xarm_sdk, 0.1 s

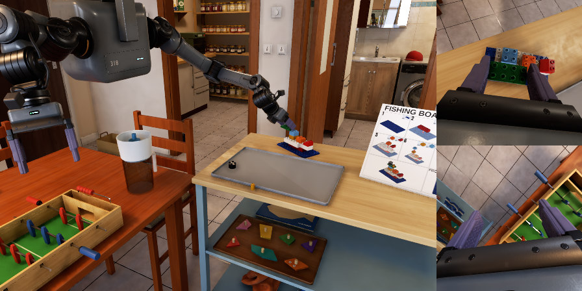R 343 -529 309, 28 -13 -95, -62 -78 -8, 94. L 574 476 123, 39 60 -69, 84 -55 0, 63. Base. Camera 965 -887 591, -45 81 -38, 88 48 -2
right.set_servo_cartesian([342.8, -528.6, 308.5, -175.4, -17.2, -40.0])
right.set_gripper_position(850)
left.set_servo_cartesian([573.7, 475.8, 123.0, -179.8, -46.1, 56.8])
left.set_gripper_position(568)
base.move(0.0, 0.0, 0.0)

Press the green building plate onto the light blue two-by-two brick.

right.set_servo_cartesian([342.7, -528.7, 308.5, -175.4, -17.2, -40.0])
left.set_servo_cartesian([574.8, 477.8, 122.0, -179.8, -45.9, 57.3])
left.set_gripper_position(478)
base.move(0.1, 0.0, 0.0)
